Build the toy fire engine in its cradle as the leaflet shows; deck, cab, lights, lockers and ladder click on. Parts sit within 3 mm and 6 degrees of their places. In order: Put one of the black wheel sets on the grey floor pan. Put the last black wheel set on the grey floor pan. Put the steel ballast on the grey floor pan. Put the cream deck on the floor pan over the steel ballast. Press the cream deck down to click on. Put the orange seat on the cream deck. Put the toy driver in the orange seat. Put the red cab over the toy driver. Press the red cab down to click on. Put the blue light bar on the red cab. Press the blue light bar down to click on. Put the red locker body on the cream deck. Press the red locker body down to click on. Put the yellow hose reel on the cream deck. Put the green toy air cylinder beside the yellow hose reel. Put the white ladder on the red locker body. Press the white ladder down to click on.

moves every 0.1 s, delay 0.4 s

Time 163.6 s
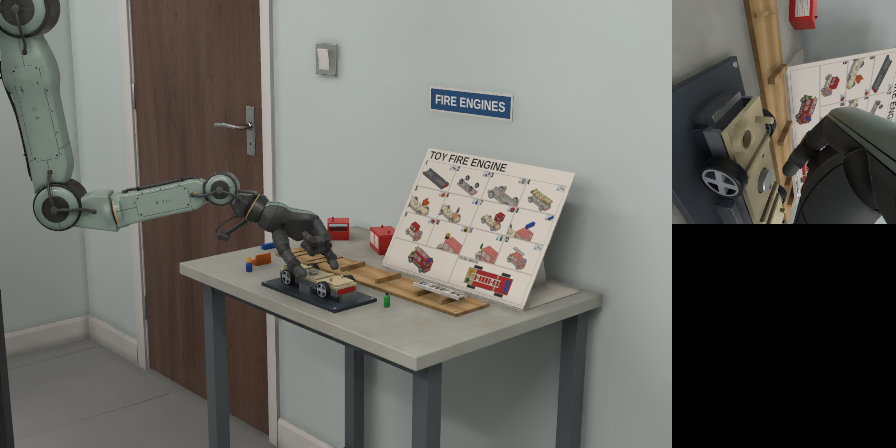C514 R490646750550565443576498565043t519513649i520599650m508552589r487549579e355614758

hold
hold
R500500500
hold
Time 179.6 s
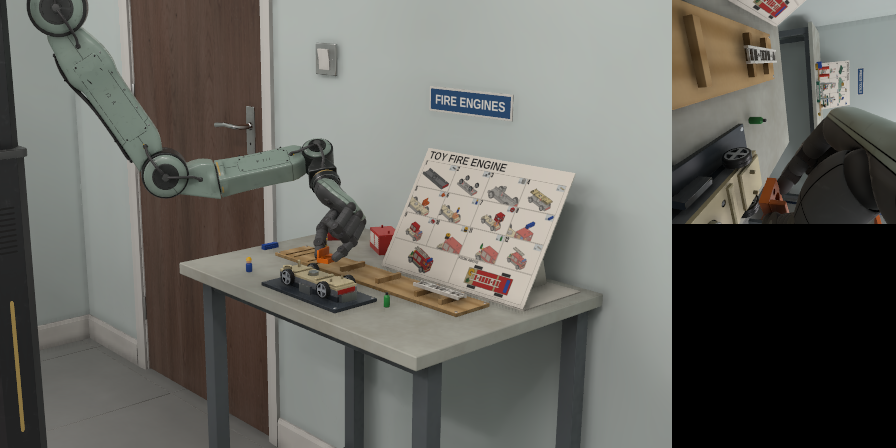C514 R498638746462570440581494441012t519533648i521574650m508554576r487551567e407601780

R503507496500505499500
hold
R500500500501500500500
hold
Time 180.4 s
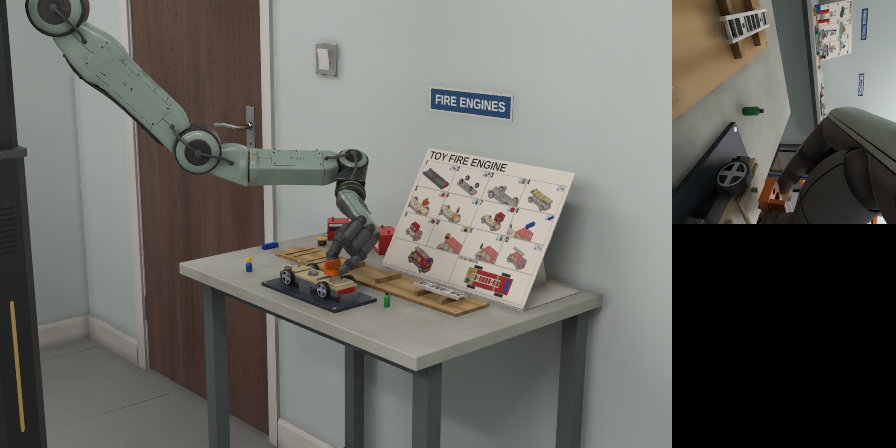C514 R502643740448570451564494423012t520533648i521574650m508554576r487551567e426588779

R499504500
R500504500
R500503500
R500503500
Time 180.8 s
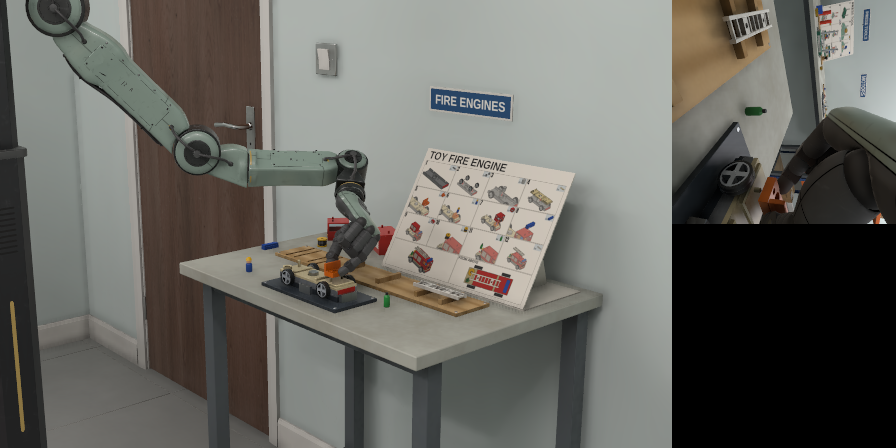C514 R502644740448571452564495424012t520533648i521574650m508554576r487551567e425588779

R500503500
R500502500
R500502500
hold
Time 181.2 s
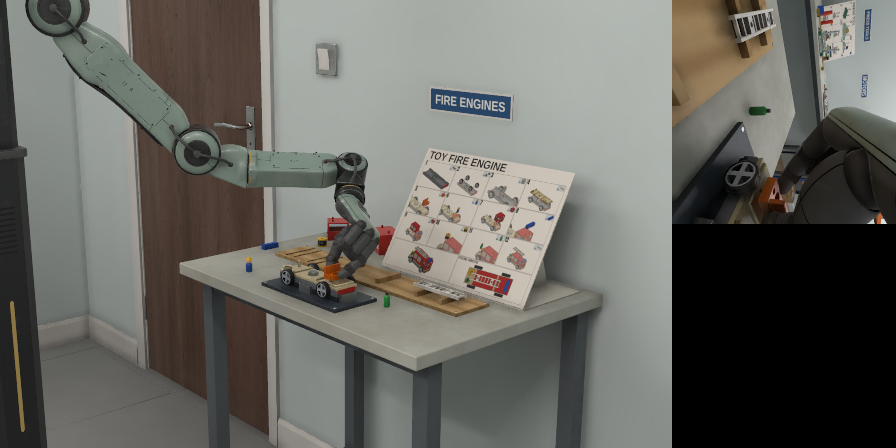C514 R502645740448571452564495424012t520533648i521574650m508554576r487551567e425588778

hold
Rt501510498i502490497
R500500500t500503499i500497499
Rt500499500i500501500
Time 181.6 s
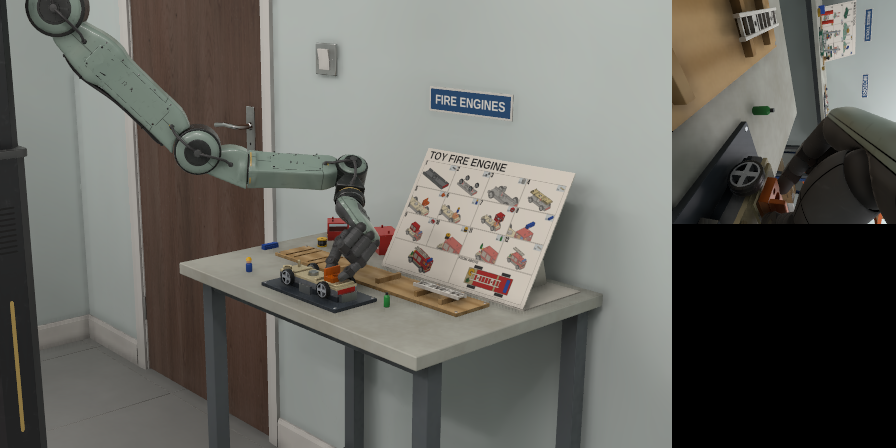C514 R502646740448570452564495424012t520533648i521575650m508554576r487551567e426588778

hold
Rt500499500i500501500
hold
Rt501497500i500503500
Rt501493500i499508499m500499503r500499504
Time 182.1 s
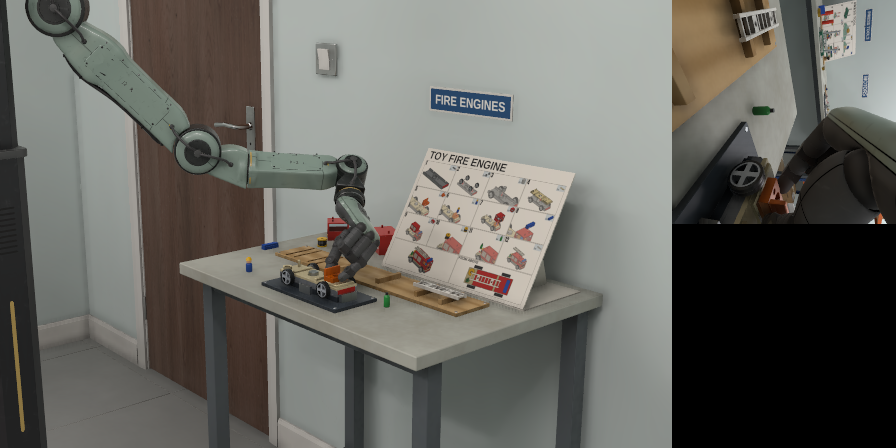C514 R502646740448571452564495424014t519532648i521576650m508554576r487551567e426588778

Rt500494500m500499505r500499506
Rt500498500i499505500m500500507r500499507
R500499500m500500507r500499507
R500497500t500502500m500500507r500499506
R500494500m500499506r500498505
R500488500
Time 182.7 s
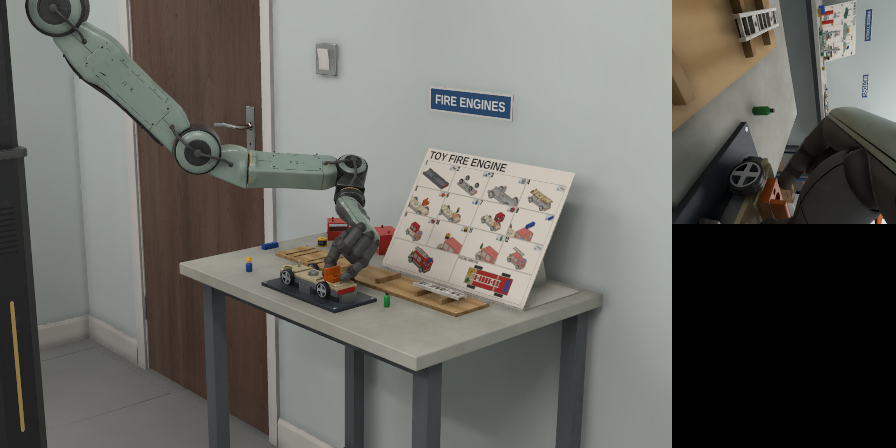C514 R502646740448571452564495424023t520526648i520583650m508553578r487550570e426588778

R499484500m499500503
R499481500
R500482500
R500488500500500501500
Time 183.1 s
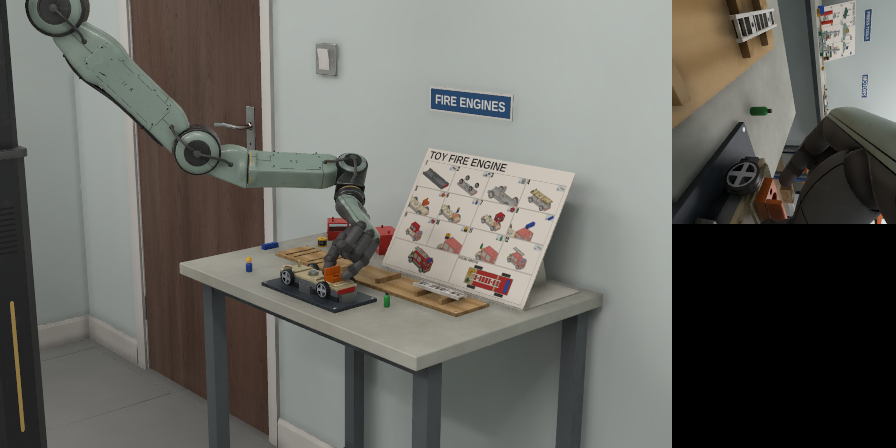C514 R502645740448571452564495424023t520527648i520585650m508552587r487549578e425588778

hold
hold
hold
R494498507500497500500t499503500i500496500
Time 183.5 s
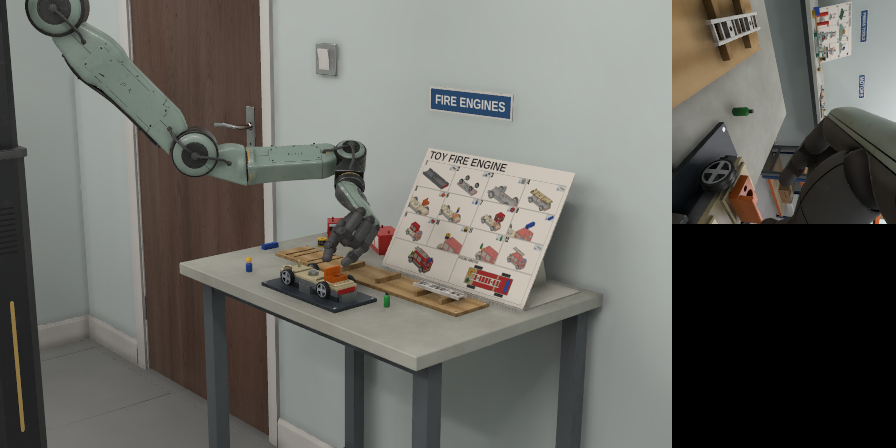C514 R502637740449571452564495424022t520527648i520585650m508552589r487548580e424589778

R486495515500494500500t500504500i501494500
R478494523500492500500
R473494528500489500500t500503501
R468495533500487500500t500500501
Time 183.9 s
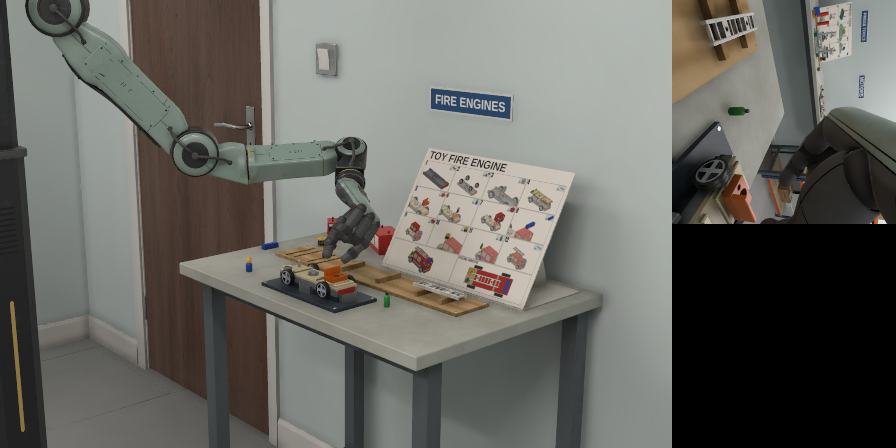C514 R502636741448570451565495424022t520527648i520585650m508552589r487548580e424589778

R464496536500486501500t500506499i500492498m500500499r500501499
R462498539500485501500t500502500i500499500m501500500r500501500
R460501541500484501500
R460503541500484501500m500500501r500500501
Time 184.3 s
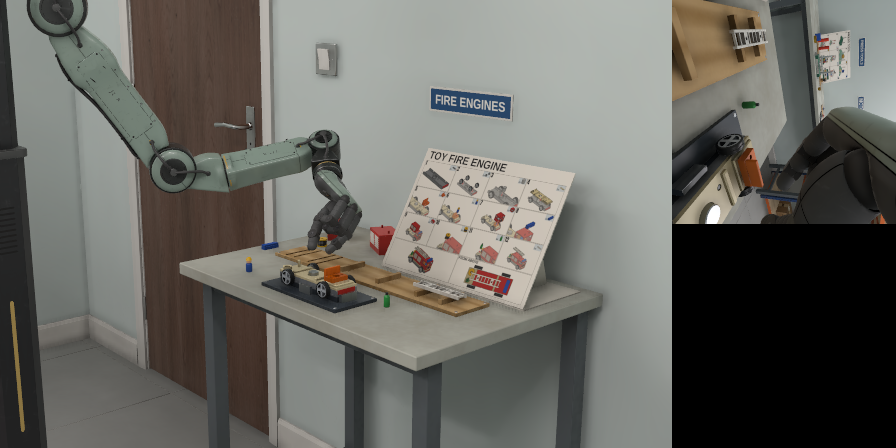C514 R492634751457571445576495435016t520531649i521580650m508552590r487548580e411599781

R460505541500484501500
R460507540500484501500
R461510540500484501500
R464513536500486501500
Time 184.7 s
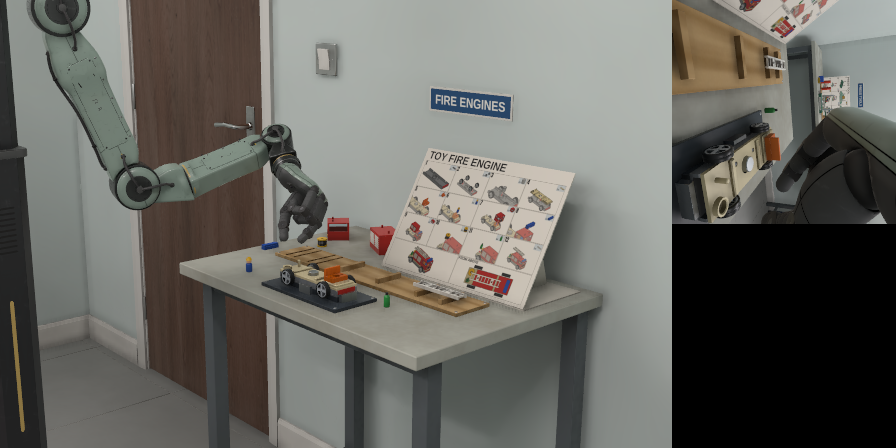C514 R476633768471571436589495455012t520533649i521578650m508552589r487549579e390608782

R469515531500488501500
R478516523501491501500
R486515516501494501500
R492510509
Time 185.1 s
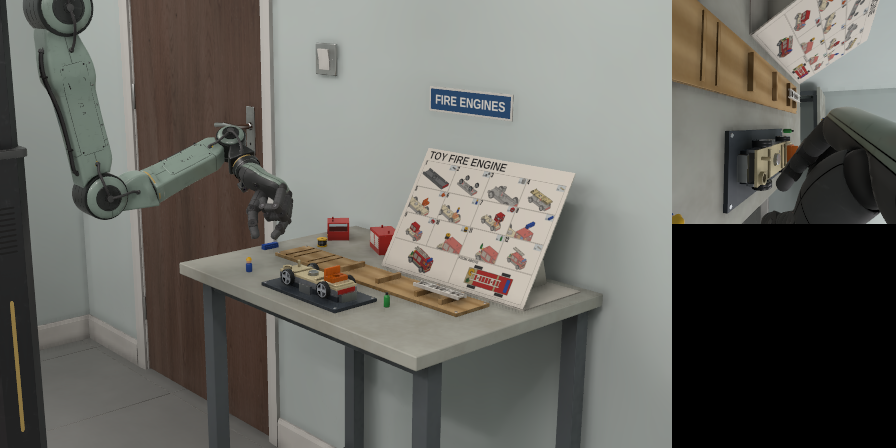C514 R459636785488571430597495478013t520533649i521578650m508552590r487549580e371613779

R497504503500499500500
hold
hold
R500506500
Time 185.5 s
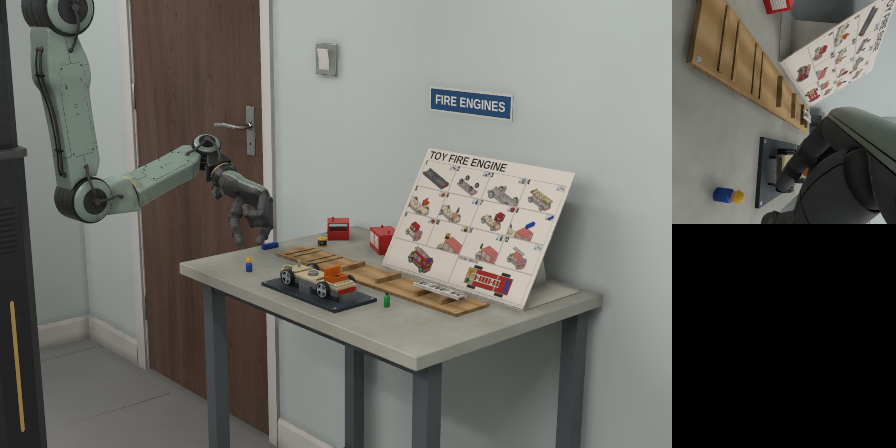C514 R451642794496571429599496490013t520533649i521578650m508552590r487549580e363614774

R500512500501500501500
R500516500
R500517500
R499515500
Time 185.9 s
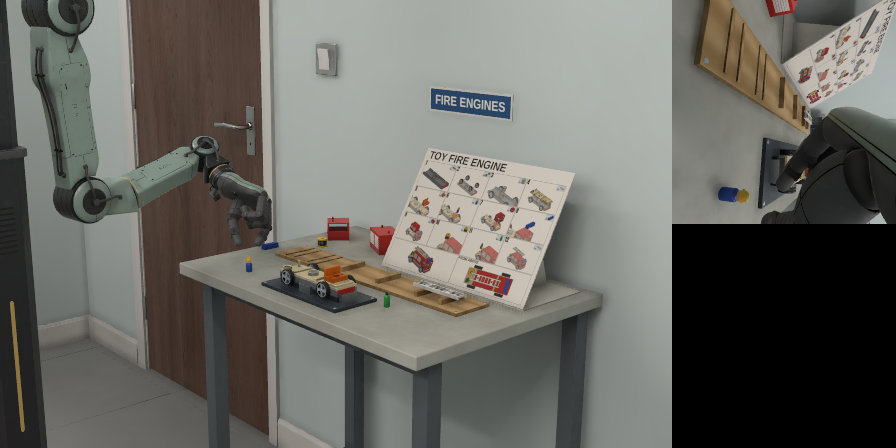C514 R451643794497571429599495491013t520533649i521578650m508552590r487549580e362614774

R499512501
R500508501
R500505500
hold
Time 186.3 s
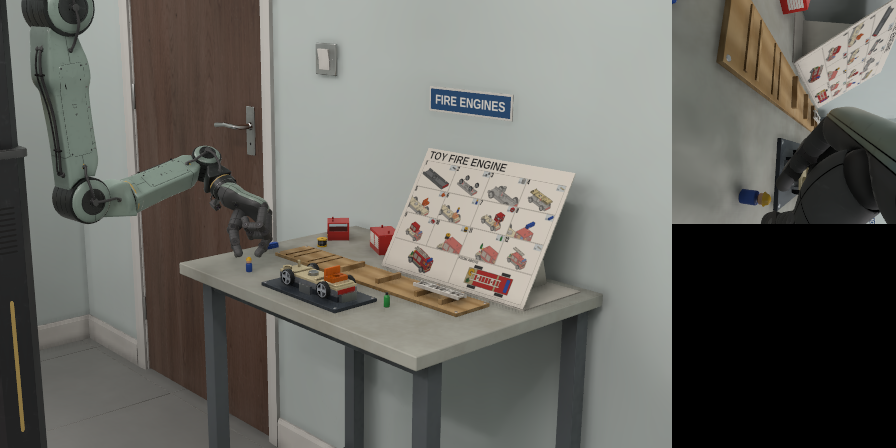C514 R451650794496571430600496491013t520533649i521578650m508552590r487549580e362614774

hold
hold
Rt500505500i500496500
Rt500507500i500495500
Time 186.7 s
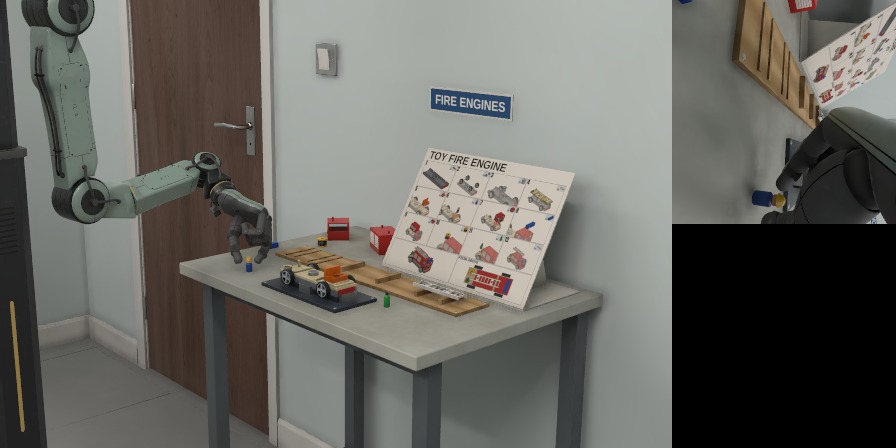C514 R450653794496571430600496491013t520533649i521578650m508552590r487549580e362614773

Ri500495500
Rt500506500i501494500
Rt500506500i501495500
Rt500506500i501494500
Rt500504498i500496498m500500499r500500499
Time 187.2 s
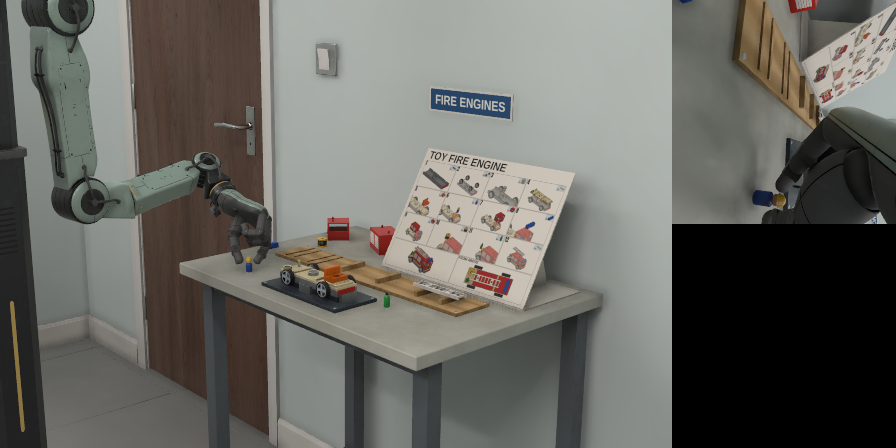C514 R450653794496571430600496491008t520537649i521575650m508552590r487549580e362614773

Rt501507497i501492497m500500497r500500497
Rt501511496i501489496m500499496r500500496
Ri501490497m500500496
R500499500m500500496r500500497
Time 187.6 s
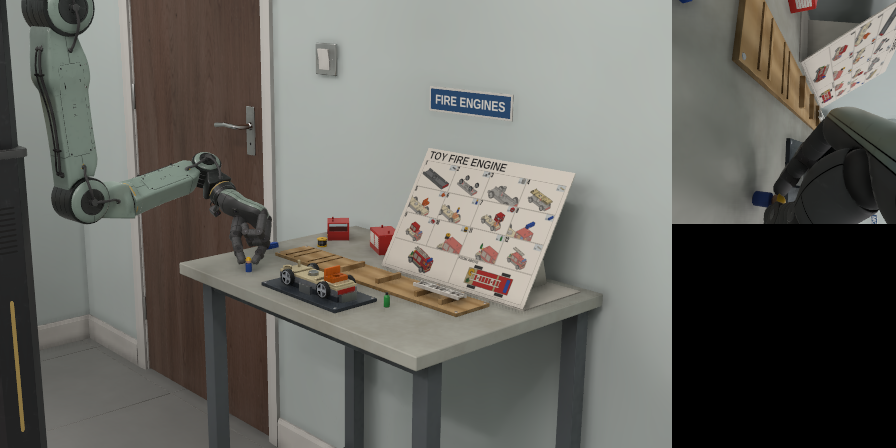C514 R450653794496571430600496491001t519541650i522572651m508552590r487549580e362614773

R500498500m500500496r500500497
R500495500m500500496r500500497
R500491500m500500496r500500497
R501487500m500500496r500501497
